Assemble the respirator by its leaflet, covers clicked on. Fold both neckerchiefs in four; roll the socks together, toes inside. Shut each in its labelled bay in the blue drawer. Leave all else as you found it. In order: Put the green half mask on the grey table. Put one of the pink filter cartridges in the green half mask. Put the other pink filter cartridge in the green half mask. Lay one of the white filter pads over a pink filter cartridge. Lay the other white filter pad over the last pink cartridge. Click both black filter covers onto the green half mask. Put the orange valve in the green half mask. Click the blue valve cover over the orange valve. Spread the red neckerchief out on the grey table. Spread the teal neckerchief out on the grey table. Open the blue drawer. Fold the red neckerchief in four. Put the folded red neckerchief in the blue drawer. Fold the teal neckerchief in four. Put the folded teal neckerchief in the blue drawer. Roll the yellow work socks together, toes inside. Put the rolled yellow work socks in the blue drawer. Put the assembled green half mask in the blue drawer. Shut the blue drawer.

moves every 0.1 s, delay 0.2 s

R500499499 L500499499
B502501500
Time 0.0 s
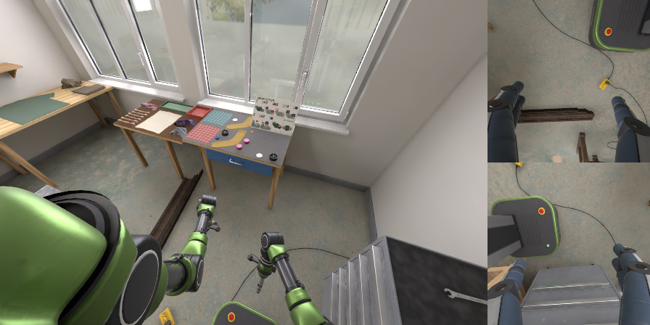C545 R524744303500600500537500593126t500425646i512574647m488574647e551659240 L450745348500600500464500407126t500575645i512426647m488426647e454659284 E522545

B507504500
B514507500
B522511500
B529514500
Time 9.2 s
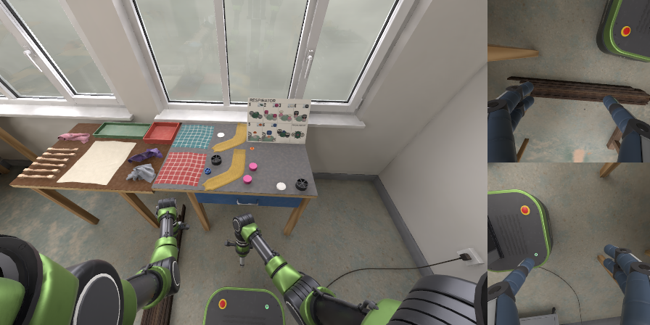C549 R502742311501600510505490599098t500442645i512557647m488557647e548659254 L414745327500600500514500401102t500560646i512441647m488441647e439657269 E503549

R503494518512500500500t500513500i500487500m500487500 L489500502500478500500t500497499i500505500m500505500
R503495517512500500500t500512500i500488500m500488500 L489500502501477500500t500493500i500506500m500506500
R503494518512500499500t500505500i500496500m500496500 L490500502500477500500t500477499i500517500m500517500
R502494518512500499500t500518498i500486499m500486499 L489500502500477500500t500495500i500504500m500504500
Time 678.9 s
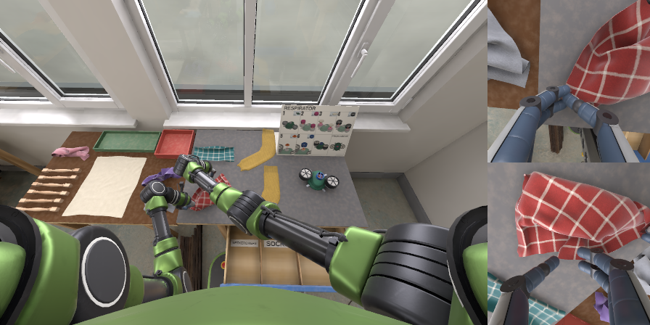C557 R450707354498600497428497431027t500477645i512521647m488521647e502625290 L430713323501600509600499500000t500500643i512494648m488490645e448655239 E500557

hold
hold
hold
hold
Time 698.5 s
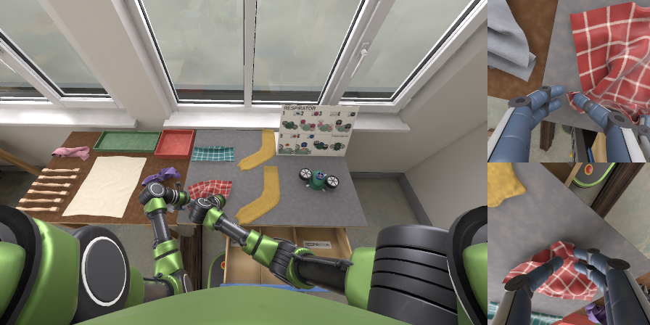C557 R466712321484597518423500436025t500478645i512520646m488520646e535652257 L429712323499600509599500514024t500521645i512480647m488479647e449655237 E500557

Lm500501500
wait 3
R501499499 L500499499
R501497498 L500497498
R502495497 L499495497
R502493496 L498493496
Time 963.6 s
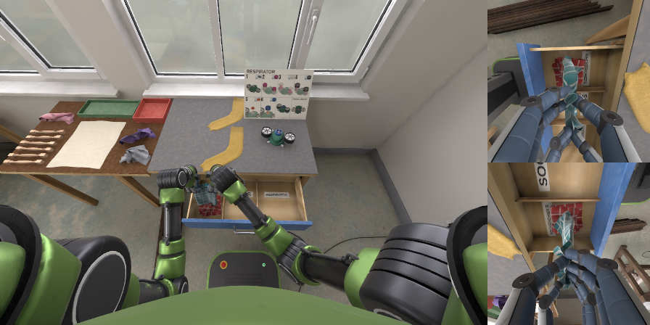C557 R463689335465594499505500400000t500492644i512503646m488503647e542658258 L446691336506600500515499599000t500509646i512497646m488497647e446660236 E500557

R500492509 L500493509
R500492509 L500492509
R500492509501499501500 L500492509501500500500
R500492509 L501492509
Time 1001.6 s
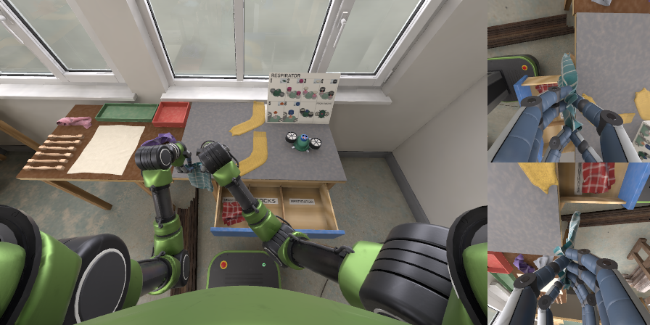C557 R458655347467594510507513401000t500492645i512504646m488504647e530650271 L441657347508599513514486598000t500508646i512497646m488497647e444656254 E500557

B503510500
B503510500
B503509500
B502509500
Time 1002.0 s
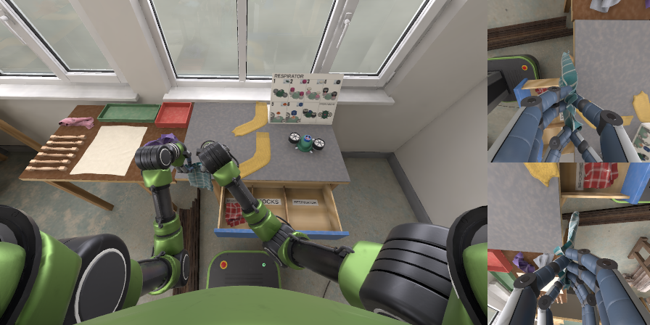C558 R460654345467594510507513401000t500492645i512504646m488504647e532649269 L442656345508599513514486598000t500508646i512497646m488497647e445655252 E500557

B502509500
B502508500
B502507500
B502507500
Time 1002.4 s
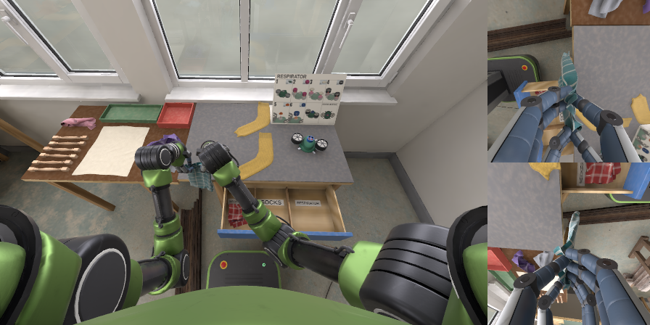C556 R460654347467594510507513401000t500492645i512504646m488504647e532649271 L442656347508599513513486598000t500508646i512497646m488497647e446655254 E500557

B502506500
B502505500
B501504500
R501499499 B501503500
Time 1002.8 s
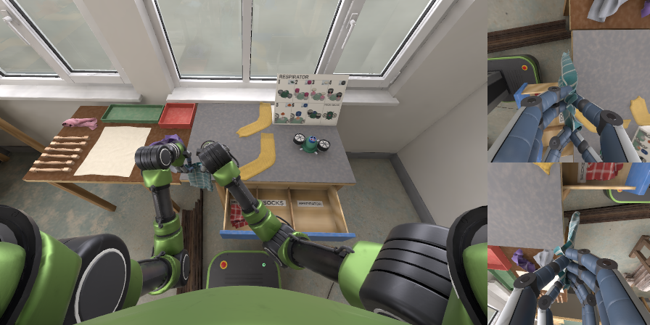C558 R460656343467594510508513401000t500492645i512504646m488504647e533651268 L443659343508599513513486598000t500508646i512497646m488497647e446657250 E500557

B501503500
hold
hold
hold
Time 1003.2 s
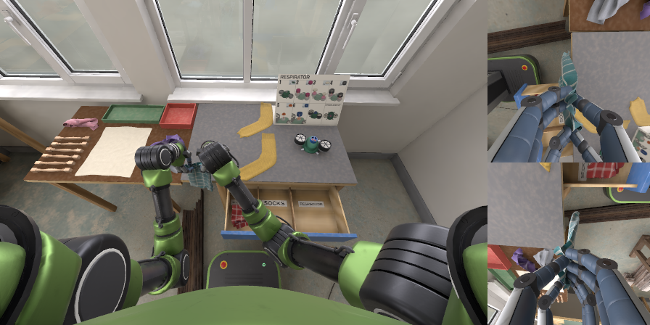C558 R460656343466594510508513401000t500492645i512504646m488504647e533651268 L443659343508599513513486598000t500508646i512497646m488497647e447657250 E500557

hold
hold
hold
hold
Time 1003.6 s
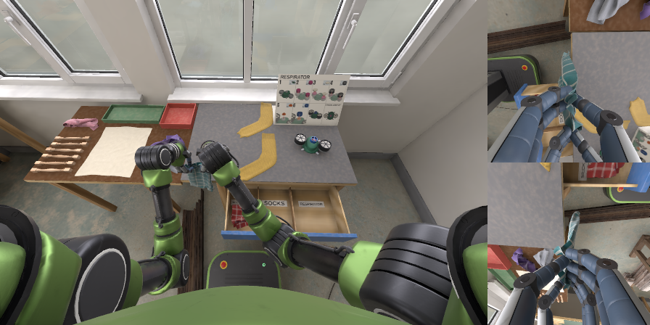C558 R461656343466594510508513401000t500492645i512504646m488504647e533651268 L443659343508599513513486598000t500508646i512497646m488497647e447657250 E500557

hold
hold
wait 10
R501503501 L501503501
R501508503 L501507503
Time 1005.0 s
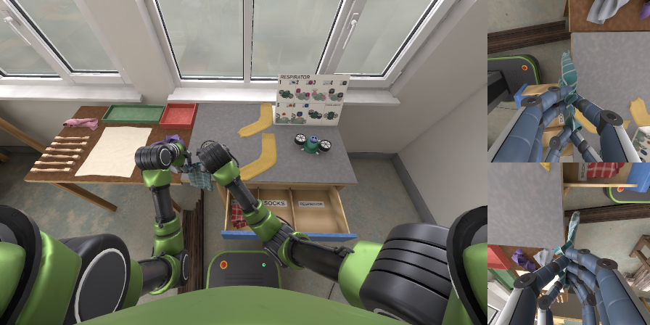C558 R461656343466594510508513401000t500492645i512504646m488504647e533651268 L443659343508599513513486598000t500508646i512497646m488497647e447657250 E500557

R501513505 L500513505
R501517506 L500516507
R500519507 L500519508
R500520508 L500519509
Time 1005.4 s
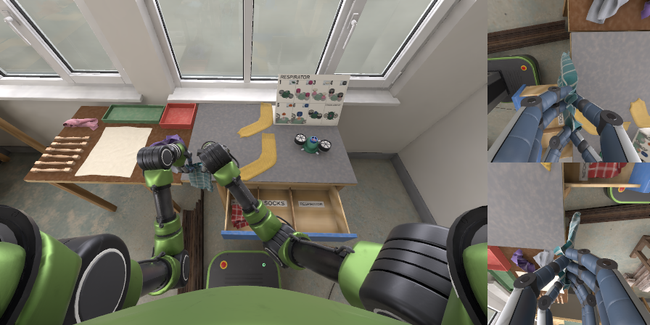C558 R461660344467594510508513401000t500492645i512504646m488504647e534651268 L443663345508599513513486598000t500508646i512497646m488497647e447658249 E500557

R501521509 L501520509
R501522509 L501521509
R501522509 L500521509
R500521510501500501500 L500520510
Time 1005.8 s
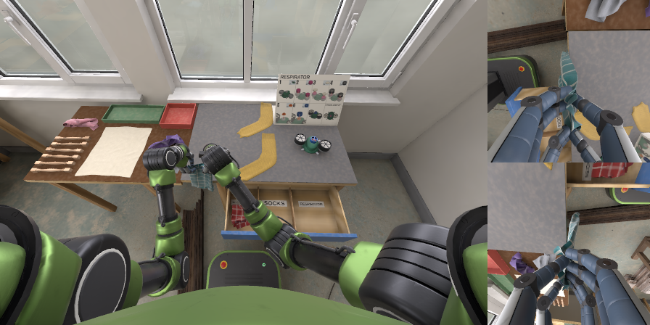C558 R460667348467594510508513401000t500492645i512504646m488504647e535652267 L443670348508599512513487598000t500508646i512497646m488497647e447658249 E500557

R501518513 L500517512501500500500
R501516515 L501515515
R501515517502500500500 L501514517502501500500
R501515518 L501514518
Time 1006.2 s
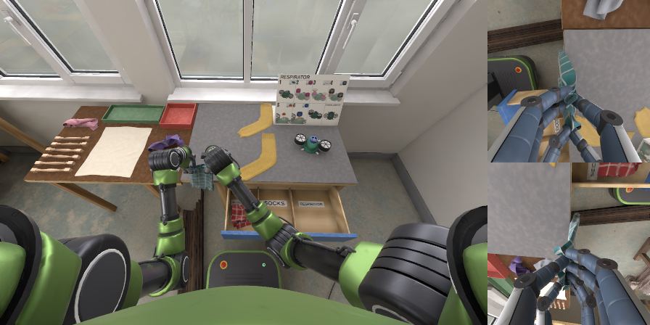C558 R460674352466593510508514401000t500492645i512504646m488504647e536652268 L443676353508599513513486598000t500508646i512497646m488497647e447658249 E500557

R501514518502500501500 L500513518
R501514518 L500513518501500499500
R501514518 L500513518
R501515518501500501500 L501513518502499500500
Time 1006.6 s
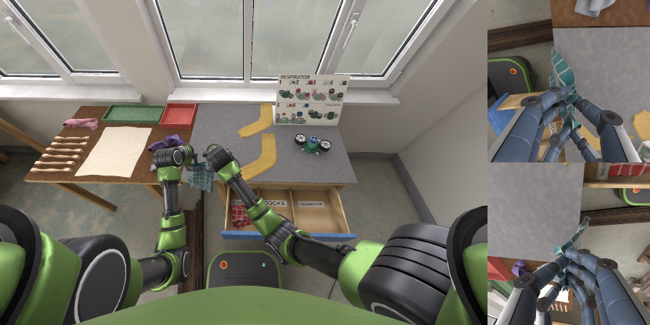C558 R460679358465593512508515402000t500492645i512504646m488504647e535651271 L443681359509599514513485598000t500508646i512497646m488497647e446657253 E500557

R501514517502500501500 L501513518
R501514517 L501514517502500500500
R502513518 L501513518
R502513519501500501500 L501512518502500500500
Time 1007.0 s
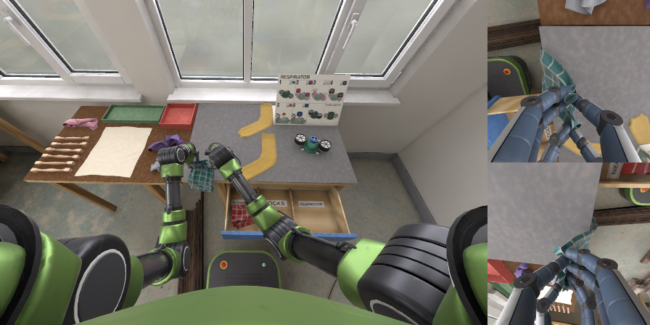C558 R460685365465593513508517402000t500492645i512504646m488504647e534650273 L443686365509598515513484598000t500508646i512497646m488497647e446657257 E500557

R501512519502500501500 L501512519
R502512519 L501511520
R502512519 L502511520501500500500
R502511520 L502510519502500500500
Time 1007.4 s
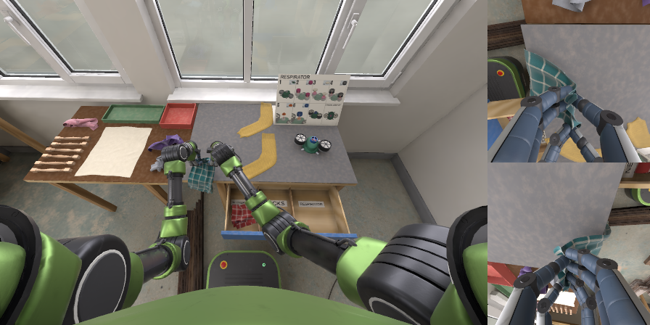C558 R460690372464592514508518402000t500492645i512504646m488504647e533648277 L442691373509598516513483598000t500508646i512497646m488497647e446656261 E500557

R502511520501500501500 L502510519
R502511520502500501500 L502510519
R502511520 L502510520501500500500
R501511519 L502511520502500500500
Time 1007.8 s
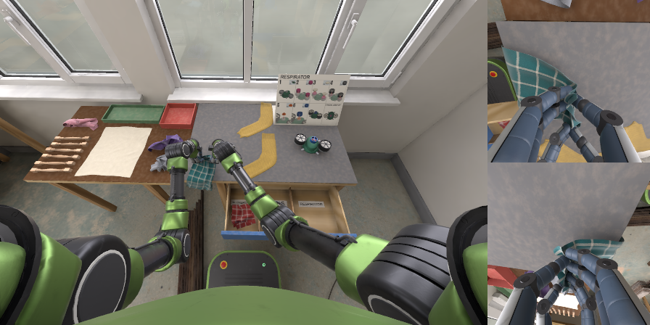C558 R461694379463592515508519402000t500492645i512504646m488504647e532645282 L443694379509598518513481597000t500508646i512497646m488497647e445654267 E500557

R501511520501500501500 L501511520
R502511520 L501511520
R502510520501500501500 L501509520
R502508521 L502508521
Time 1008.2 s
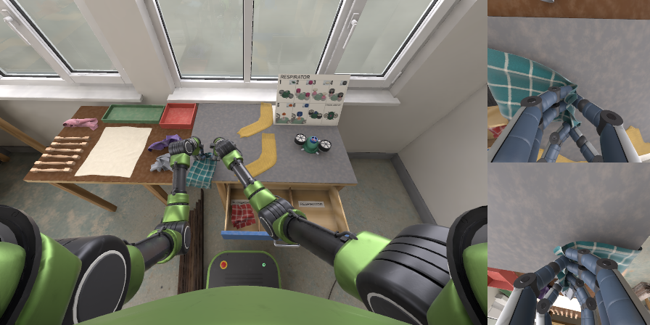C558 R461698386463591516508520402000t500492645i512504646m488504647e530642287 L443699386509598519513480597000t500508646i512497646m488497647e445653272 E500557

R502508521 L502507521
R502507521 L502506521
R502506520 L501506519
R502505517 L501505517
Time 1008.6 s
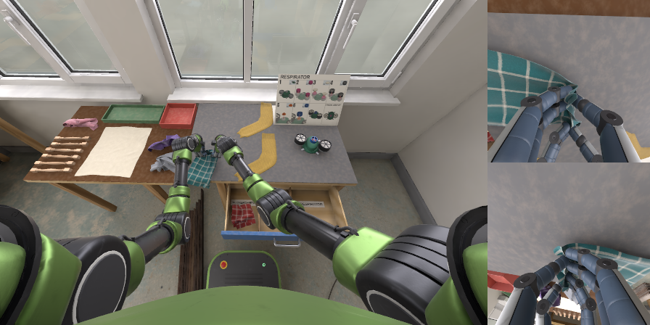C558 R461701393462591516508520402000t500492645i512504646m488504647e527636294 L443702394509598519513480597000t500508646i512497646m488497647e444650279 E500557

R502504514 L501504514
R502503510 L501503510
L501501506
hold
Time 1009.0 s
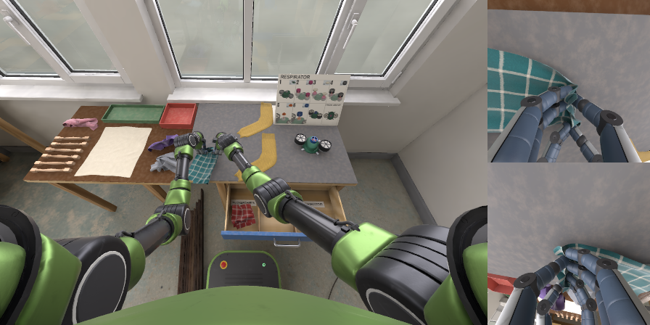C558 R461703399462591516508520402000t500492645i512504646m488504647e525631300 L443704399509598519513480597000t500508646i512497646m488497647e444647285 E500557

hold
hold
hold
hold
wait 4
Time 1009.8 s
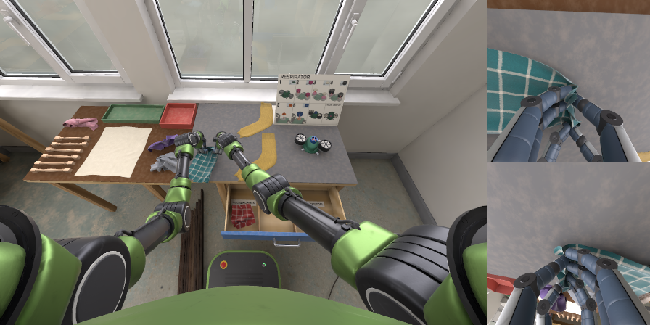C558 R461703399462591516508520402000t500492645i512504646m488504647e525630301 L443704400509598519513480597000t500508646i512497646m488497647e444647286 E500557

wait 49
R501496498501500500500 L501496498501500500500
R500494496 L501493497
R500491495 L500490495
R500488494502501500500 L500488493501500499500
R500486493 L500487492502500499500
R500486492502500500500 L500486493
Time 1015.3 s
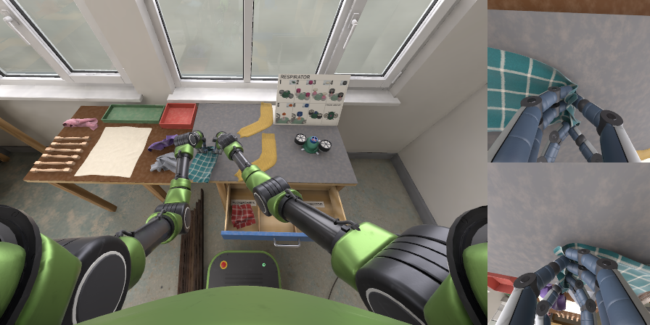C558 R461702398462591517508521403000t500492645i512504646m488504647e526632299 L443702399509597520513479597000t500508646i512497646m488497647e444648284 E500557

R500485492502500500500 L500485493502500500500
R500486492 L500485492502501500500
R499487490502500500500 L499487490502501500500
R499488488502500500500 L499488489502501500500
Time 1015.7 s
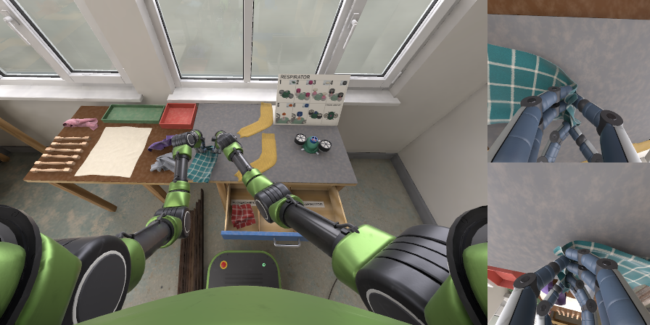C558 R461697396463591519507524403000t500492645i512504646m488504647e527636295 L443697397510597522513476596000t500508646i512497646m488497647e444649281 E500557

R499490487503500499500 L499490487502502499500
R499490486 L499490486503502499500
R499491486503500500500 L499491486503502499500
R499491486503500500500 L499492486502502500500
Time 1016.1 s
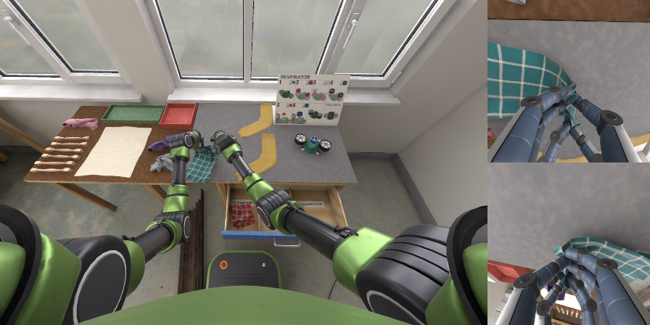C558 R460693393463590522507526404000t500492645i512504646m488504647e528640290 L442694393511596525514474595000t500508646i512497646m488497647e444651276 E500557

R499491486 L499491486502502500500
R499491486502500499500 L499491486502502500500
R499492486503501499500 L499491486503502500500
R499493485 L499493486503502500500
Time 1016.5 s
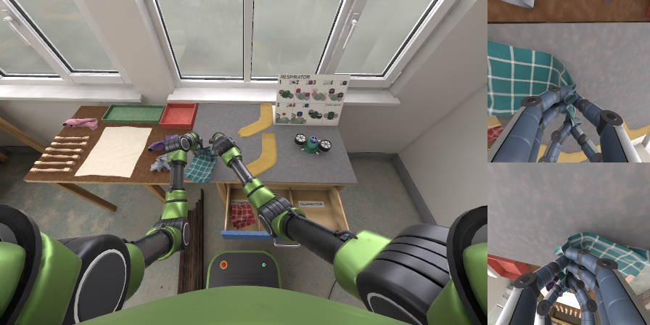C558 R460690388464590525507529405000t500492645i512504646m488504647e530643285 L442691388512595528516471594000t500508646i512497646m488497647e444653271 E500557

R498496484503501500500 L499496485503502499500
R498498484503502500500 L498499484503502499500
R498501484503503500500 L498501484503502500500
R498501484503503500500 L498502484503502500500
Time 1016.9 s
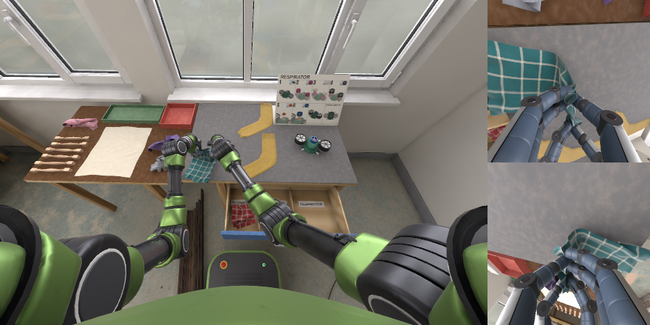C558 R459689384464589528506532405000t500492645i512504646m488504647e531646281 L441689384513594530518468593000t500508646i512497646m488497647e444655266 E500557

R498502484504503499500 L498502484504503500500
R499501484504503499500 L498502484504503500500
R498501483504503499500 L499502484504503500500
R498501484503503500500 L499502484503502500500
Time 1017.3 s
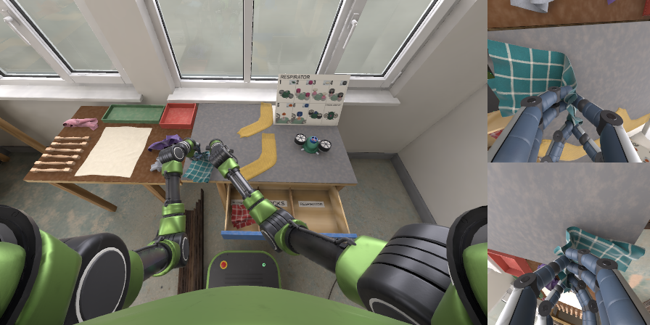C558 R458689379466588533503536407000t500492645i512504646m488504647e532648276 L441690379514593534521464591000t500508646i512497646m488497647e445656259 E500557

R498503485503502500500 L498504485503502500500
R499505486503502500500 L498506485503502500500
R499507486503502500500i500491496 L499508486503502500500
R498508486503501500500 L499509487503502500500
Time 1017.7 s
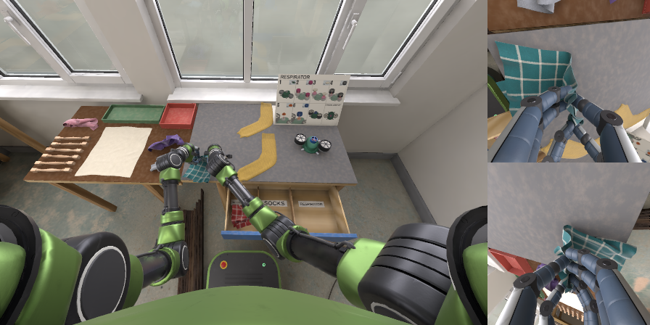C558 R457690374467587537500539408000t500492645i512504646m488504647e533650272 L440691375515592537523461589000t500508646i512497646m488497647e446657254 E500557

R498508487503501500500 L499509487503502500500
R498508487503501500500 L498510487503502499500
R499508487503502500500 L498510487503502499500
R499508487503502500500 L499510487503502500500
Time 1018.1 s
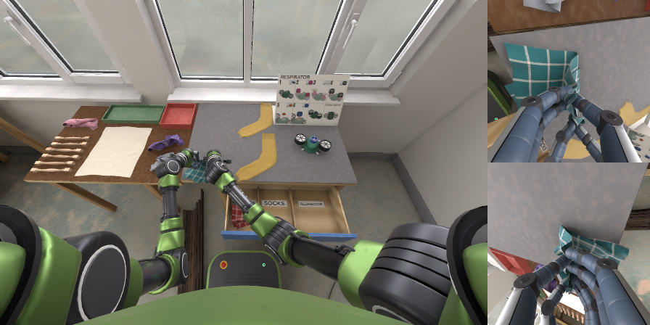C558 R457693370468586540499542409000t500492645i512504646m488504647e534651268 L439694370516590540525457587000t500508646i512497646m488497647e446658248 E500557

R499509489503501500500 L499511489503501500500
R499511490 L499512491
R499511492502500500500 L500512493502500500500
R500510494 L500511494
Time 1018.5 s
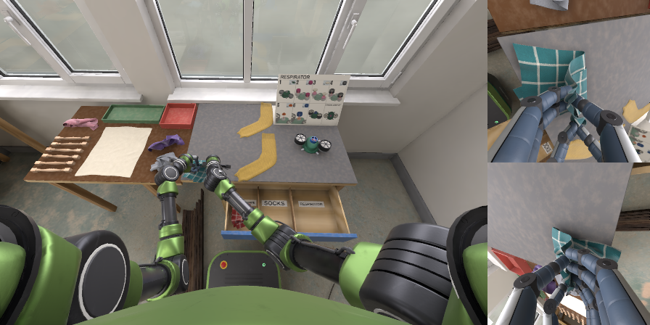C558 R456696366469584544498545411000t500492645i512504646m488504647e535652266 L439698367517589542527454585000t500508646i512497646m488497647e447658244 E500557

R500509496 L501509495
R500506497501500500500 L500507496501501500500
R500503498
R501501498
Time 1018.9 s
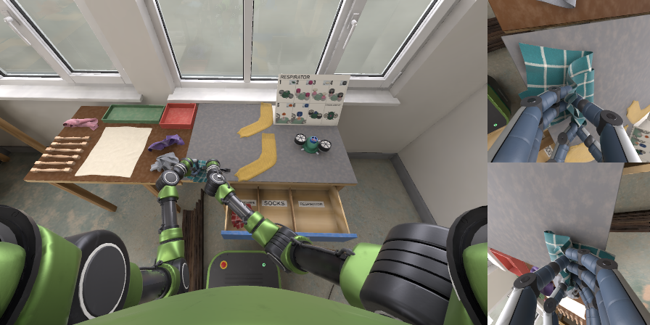C558 R456700364469584545498547412000t500492645i512504646m488504647e536653265 L438702365517588544527453584000t500508646i512497646m488497647e448658242 E500557

L501500499
hold
hold
hold
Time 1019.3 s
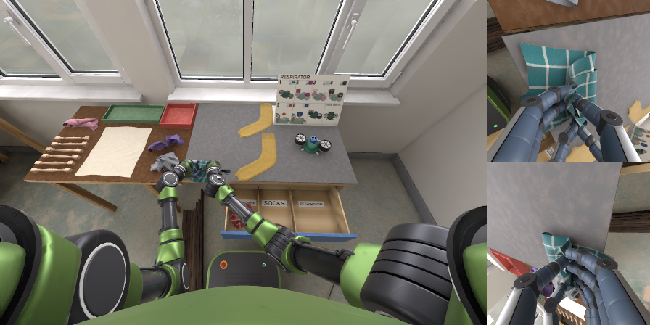C558 R456701364469584545498547412000t500492645i512504646m488504647e536653265 L438703365518588544527453584000t500508646i512497646m488497647e448658242 E500557

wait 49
L501500499
R500500499 L501501499
R500501499 L501502499
R500502500 L500502499
R501502500 L500503499
R501502500 L500503499
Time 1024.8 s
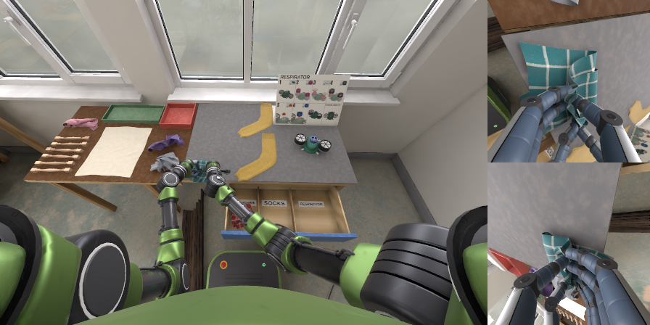C558 R456701364469584545498547412000t500492645i512504646m488504647e536653265 L438704365518588544527453584000t500508646i512497646m488497647e448658242 E500557

R501502499 L501503499
L501503499
R500501499 L501503499
R500502499 L501503499
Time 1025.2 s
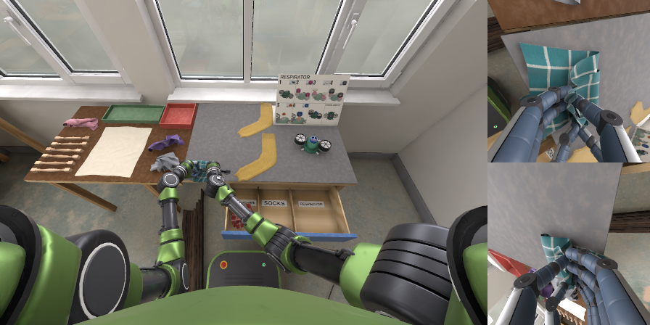C558 R456702364469584545498547412000t500492645i512504646m488504647e536653265 L438705365518588544527453584000t500508646i512497646m488497647e448658242 E500557

R500502499 L501503499500499500500
R500502499 L500504500
R501502499 L500504499
R501501500500500501500 L501503500
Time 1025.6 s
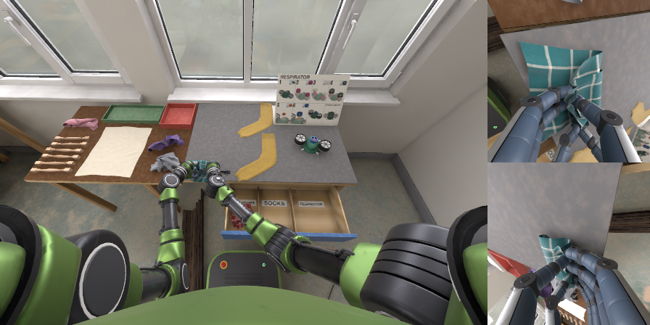C558 R456703364469584545498547412000t500492645i512504646m488504647e535652265 L438706365518588544527453584000t500508646i512497646m488497647e448658242 E500557

R501501500 L501502499
hold
R501499499500500500500 L501499499
hold
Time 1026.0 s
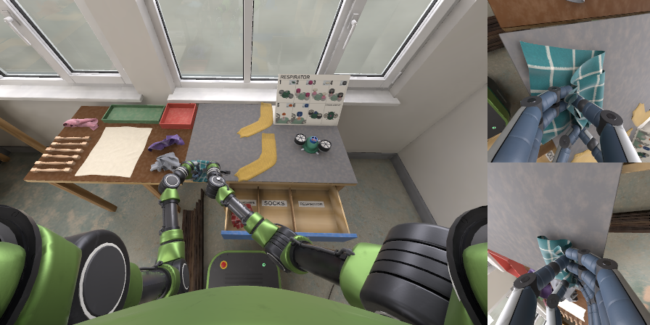C558 R456704364468583545497547412000t500492645i512504646m488504647e535652265 L438707365517588544526453584000t500508646i512497646m488497647e448658243 E500557

hold
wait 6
R502499499 L502499499
R503499499 L503499499500499500500
R504499499500499500500 L505500499
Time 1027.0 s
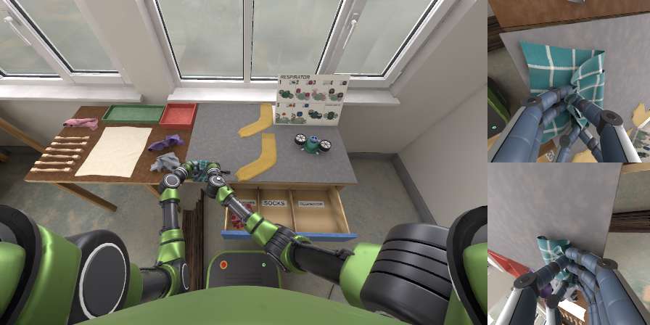C558 R456703364469583545497547412000t500492645i512504646m488504647e535653265 L439707365517588544526453584000t500508646i512497646m488497647e448658242 E500557

R505499499 L506500498500498500500
R507499498 L507499498500497500500
R507499498500499500500 L507499498500497500500
R507499498 L507499499500497500500
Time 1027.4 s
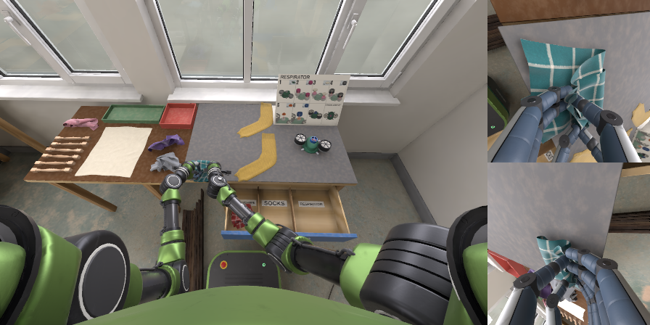C558 R457703364468584545498547412000t500492645i512504646m488504647e537653264 L440707364516588544524453585000t500508646i512497646m488497647e448658241 E500557

R507498499500498500500 L507499499500497500500
R507499499 L507499498500497500500
R507499498501498500500 L507499498500497500500
R507499498 L507500498500497500500
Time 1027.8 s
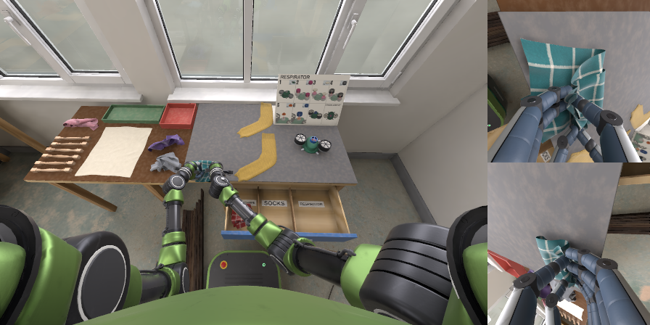C558 R460703364468584544500547412000t500492645i512504646m488504647e538654263 L442707364515588545521453586000t500508646i512497646m488497647e448658240 E500557

R507498498 L507500498500497500500
R506499498500499500500 L506500498500497500500
R506499498 L506499499
R505499499500499500500 L505499499500498500500
